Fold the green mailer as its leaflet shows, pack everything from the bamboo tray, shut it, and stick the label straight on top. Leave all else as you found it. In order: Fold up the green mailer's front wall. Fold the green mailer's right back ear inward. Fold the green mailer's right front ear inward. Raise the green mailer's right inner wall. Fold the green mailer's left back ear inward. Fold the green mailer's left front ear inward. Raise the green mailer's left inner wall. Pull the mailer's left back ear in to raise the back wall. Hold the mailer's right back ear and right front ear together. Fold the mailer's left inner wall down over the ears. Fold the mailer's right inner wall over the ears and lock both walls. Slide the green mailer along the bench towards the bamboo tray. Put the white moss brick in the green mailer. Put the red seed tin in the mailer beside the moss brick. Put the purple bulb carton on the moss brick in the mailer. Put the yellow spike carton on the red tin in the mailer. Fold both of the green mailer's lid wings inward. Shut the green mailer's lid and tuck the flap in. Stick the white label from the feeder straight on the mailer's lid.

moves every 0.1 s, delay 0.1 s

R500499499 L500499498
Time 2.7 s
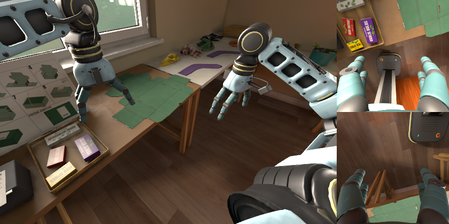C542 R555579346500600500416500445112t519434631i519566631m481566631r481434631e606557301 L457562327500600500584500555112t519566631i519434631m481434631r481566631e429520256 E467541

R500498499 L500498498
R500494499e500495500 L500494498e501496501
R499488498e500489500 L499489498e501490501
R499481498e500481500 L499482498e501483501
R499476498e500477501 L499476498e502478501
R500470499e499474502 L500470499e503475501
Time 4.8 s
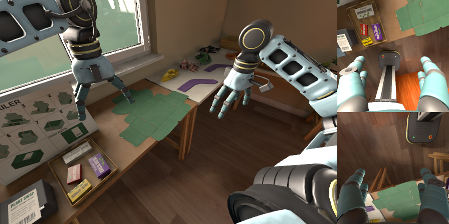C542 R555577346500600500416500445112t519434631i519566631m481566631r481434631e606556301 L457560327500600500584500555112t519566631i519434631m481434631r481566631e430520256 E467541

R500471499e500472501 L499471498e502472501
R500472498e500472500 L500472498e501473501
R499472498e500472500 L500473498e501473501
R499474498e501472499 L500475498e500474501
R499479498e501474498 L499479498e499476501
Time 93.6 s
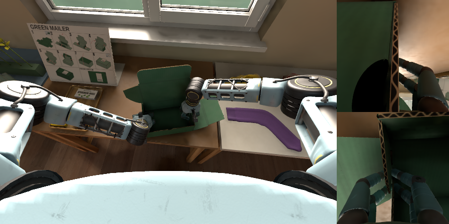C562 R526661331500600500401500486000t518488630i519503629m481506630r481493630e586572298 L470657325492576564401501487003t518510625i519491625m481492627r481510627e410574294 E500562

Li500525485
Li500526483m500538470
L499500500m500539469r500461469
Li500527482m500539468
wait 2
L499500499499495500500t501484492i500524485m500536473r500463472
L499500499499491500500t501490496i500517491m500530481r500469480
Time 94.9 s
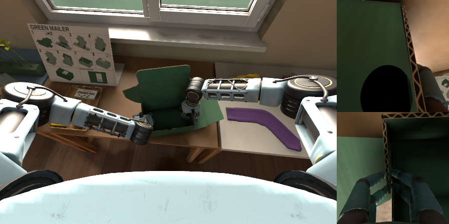C562 R526661331500600500401500486000t518488630i519503629m481506630r481493630e586572299 L470657325487576563402500479007t518512628i519490627m481490629r481510629e412576295 E500562

L498514500499499500500t500499500m500512496r500488495
L498514500i500497501m500511496r500489496
L498515500t501500500r500490496
Li500498501m500510496
Li500498501r500490496
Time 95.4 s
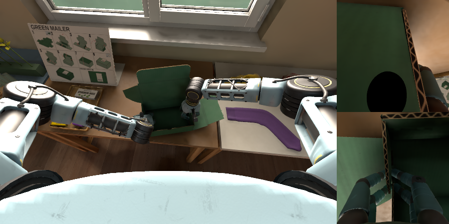C562 R526661332500600500401500486000t518488630i519503629m481506630r481493630e586572299 L470659325487578561402500478011t519513628i519487628m481490629r481510629e412575296 E500562

L497513501r500491496
Lt499500500
Li500499500m500509497
Rm500488495
hold
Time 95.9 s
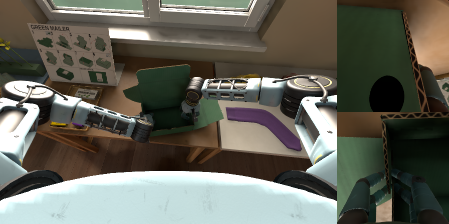C562 R526661332500600500401500486000t518488630i519503629m481507630r481493630e586572299 L470659325487580559402500478013t518514629i519485628m481490629r481510629e412575296 E500562

L497513502
L497514502
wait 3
Rt500503499i500495498m500494498r500506498 L497508502
R500503499t500501500i500501500m500501500r500500501 L497503502
R500502499t500498500i500502500m500502500r500498500 L497502502
R500498499t500496500i500504500m500504500r500496500
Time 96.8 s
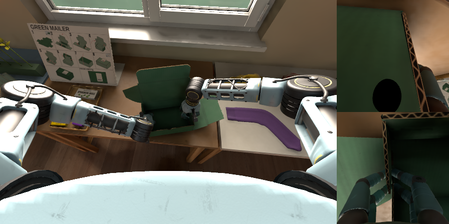C562 R526661331500600500401500486000t518488630i519505629m481508631r481492631e586572298 L470659325487580559402500478013t518514629i519485628m481489630r481511629e412575295 E500562

R500489499t500488500i500515500m500514500r500486499
R500478499t500472501i500530501m500527500r500471499
R499470500t500474501r500475500
R499466500t500485500i500519501m500517500r500484500e507482502
R499468500t500499500m500507500e506482502
